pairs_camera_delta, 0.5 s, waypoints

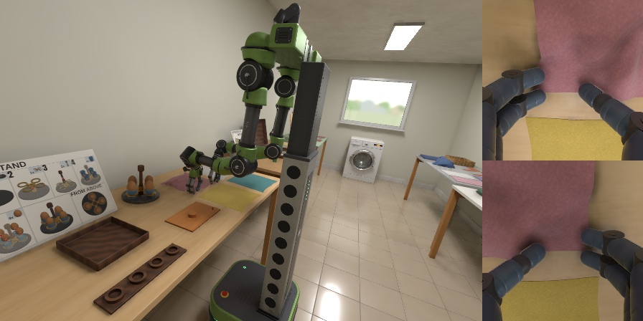R -181 136 1515, -11 96 26, 44 -18 88, 33, tips 0 -25 145, 12 25 146, -12 24 146. L -271 173 1336, -11 96 26, 44 -19 88, 31, tips 0 24 145, 12 -25 146, -12 -23 147. Base. Camera 1381, 11 -96 -26

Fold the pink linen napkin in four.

R: position x=+4 y=-1 z=+8 rotation rx=+0.0 ry=+0.0 rz=-0.1 grip=-28 thumb thumb_x=+0 thumb_y=+20 thumb_z=-7 index index_x=+0 index_y=-14 index_z=-4 middle middle_x=+0 middle_y=-15 middle_z=-5 | L: position x=-4 y=+3 z=-8 rotation rx=+0.0 ry=+0.0 rz=+0.0 grip=-15 thumb thumb_x=+0 thumb_y=-13 thumb_z=-4 index index_x=+0 index_y=+8 index_z=-2 middle middle_x=+0 middle_y=+9 middle_z=-3 | base forward=+0 left=+0 turn_left=+0.0
